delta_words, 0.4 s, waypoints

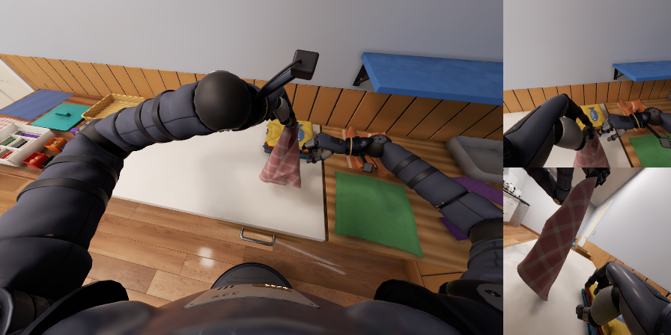R 200 481 409, -55 82 12, -76 -56 33, 21, tips 15 22 124, 15 72 125, 7 44 74, -10 40 66, -21 39 60. L 95 251 322, 60 79 12, -2 17 -98, 0, tips 15 -40 123, 17 -53 125, 6 -45 63, -10 -43 56, -22 -42 51. Base. Head 0 53. Camera 1378, 0 80 60, 100 0 0

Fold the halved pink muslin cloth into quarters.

R right 0 open 1t500500500i500500500m500500500r500500500l500500499 L right 1 up 10 away 1 tipnear 1 ccw 1 open 1t501490496i502512495m500501501r500500500l500500500 B500500500
